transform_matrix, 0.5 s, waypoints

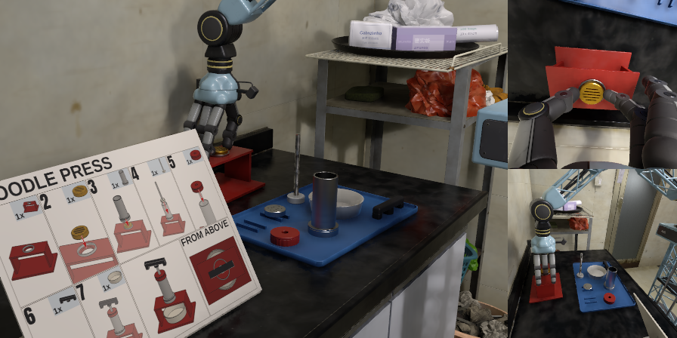R 874 17 123, 1 1 -100, -12 99 1, 41, tips 0 -35 175, 30 95 176, 0 30 177, -30 95 176. Camera -167 1133 537, 61 -73 -30, -77 -64 1
matrix: -0.993 -0.117 0.011 0.874 -0.117 0.993 0.009 0.017 -0.012 0.008 -1.000 0.123; gripper: 0.041; thumb: 0.000 -0.035 0.175; index: 0.030 0.095 0.176; middle: 0.000 0.030 0.177; ring: -0.030 0.095 0.176

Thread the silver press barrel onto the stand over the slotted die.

matrix: -0.993 -0.120 0.011 0.811 -0.120 0.993 0.005 0.027 -0.011 0.003 -1.000 0.149; gripper: 0.060; thumb: 0.000 -0.044 0.176; index: 0.030 0.112 0.167; middle: 0.000 0.041 0.178; ring: -0.030 0.112 0.167
